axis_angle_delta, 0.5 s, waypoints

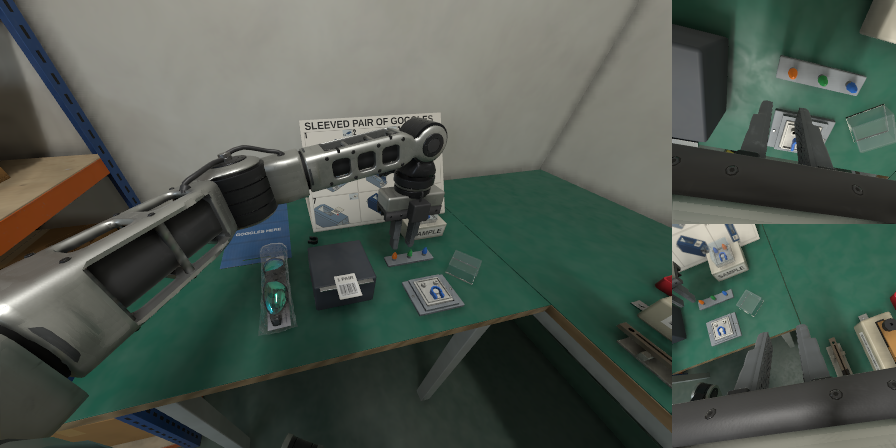R 397 -335 301, 61 18 -77, 32 -95 3, 26. L 503 -21 90, -6 -3 -100, 46 -89 0, 25. Base. Head 15 38. Camera 124 22 414, 76 20 -62, 26 -97 0

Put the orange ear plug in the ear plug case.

right position: 4.4 9.5 -6.6; rotation: 0.01 0.20 0.98 6.9
left position: 6.6 9.0 1.9; rotation: 0.93 -0.37 0.03 0.1
base: 0.0 0.0 0.0
